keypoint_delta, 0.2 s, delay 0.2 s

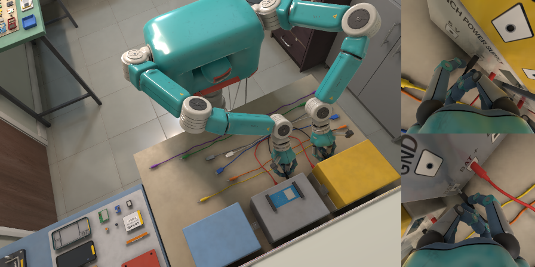R 199 985 306, 16 83 -53, -25 55 79, 0, tips 0 24 80, 9 0 120, 0 -5 96, -9 0 118. L 356 987 366, 24 81 -53, 33 -58 -74, 0, tips 0 -24 80, 13 0 123, 0 5 97, -14 0 123. Base. Camera 1021, -11 89 45, 99 13 0

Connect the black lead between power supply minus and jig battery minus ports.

R497497507t500500505i486500492m500493489r512500492 L500500500t500500505i500500500m500507489r500500500 B500500500
